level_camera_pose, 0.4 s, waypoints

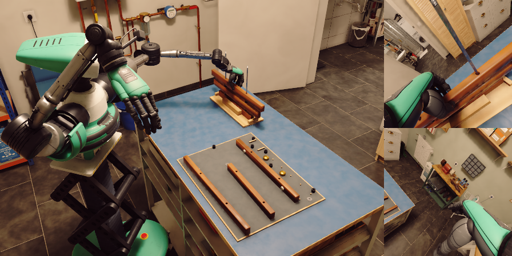R -151 502 754, 0 100 0, 70 0 -72, 96, tips 15 -12 123, 21 106 124, 4 106 125, -13 107 122, -28 104 102. L 194 948 1679, 2 100 1, -91 2 -41, 18, tips 15 -29 124, 20 -62 126, 4 -62 125, -13 -61 122, -27 -59 109. Base. Camera 1096, -3 58 81, 100 5 0
R462625439500600500570500428096t500500500i500500500m500500500r500500500l500500500 L549737670502600501409502459018t500500500i500500500m500500500r500500500l500500500 B500500500

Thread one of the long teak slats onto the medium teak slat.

R462626438 L549737669502600501409502460024t500503500i500496500m500496500r500496500l500496500
